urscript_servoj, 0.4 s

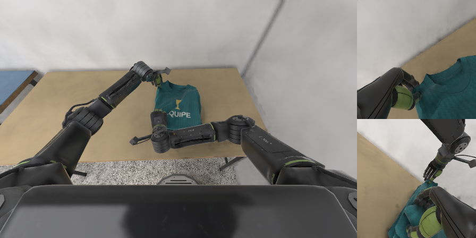R joints 53 5 -98 102 -10 -87 94, 426 120 80, 40 12 -91, 90 16 41, 53, tips 15 13 124, 21 80 125, 4 81 125, -12 81 122, -28 83 109. L joints 57 22 -56 73 33 -62 46, 655 112 124, 7 -14 -99, -100 0 -7, 0, tips 17 -46 122, 22 -60 126, 4 -55 124, -12 -52 122, -28 -54 109. Torso joints 473. Base. Head 0 57. Camera 93 1 628, 54 0 -84, 0 -100 0
servoj([0.9303, 0.0832, -1.7162, 1.7739, -0.1697, -1.5163, 1.6354]) # right
rq_move(115) # right
set_thumb([0.015, 0.013, 0.124]) # right
set_index([0.021, 0.080, 0.125]) # right
set_middle([0.004, 0.081, 0.125]) # right
set_ring([-0.012, 0.081, 0.122]) # right
set_little([-0.028, 0.083, 0.109]) # right
servoj([0.9976, 0.3861, -0.9725, 1.2764, 0.5721, -1.0884, 0.7958]) # left
rq_move(255) # left
set_thumb([0.017, -0.046, 0.122]) # left
set_index([0.022, -0.060, 0.126]) # left
set_middle([0.004, -0.055, 0.124]) # left
set_ring([-0.012, -0.052, 0.122]) # left
set_little([-0.028, -0.054, 0.109]) # left
set_torso([0.473])
set_base([0.000, 0.000, 0.0000])
set_head([0.0005, 1.0014])

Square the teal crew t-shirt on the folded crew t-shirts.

servoj([0.9240, 0.0838, -1.7278, 1.7622, -0.1805, -1.5101, 1.6415]) # right
rq_move(92) # right
set_thumb([0.015, 0.004, 0.125]) # right
set_little([-0.028, 0.083, 0.110]) # right
servoj([0.9985, 0.3850, -0.9723, 1.2730, 0.5736, -1.0872, 0.7937]) # left
set_thumb([0.018, -0.063, 0.114]) # left
set_index([0.020, -0.043, 0.120]) # left
set_middle([0.005, -0.053, 0.123]) # left
set_base([0.000, 0.000, 0.0001])
set_head([-0.0006, 1.0014])
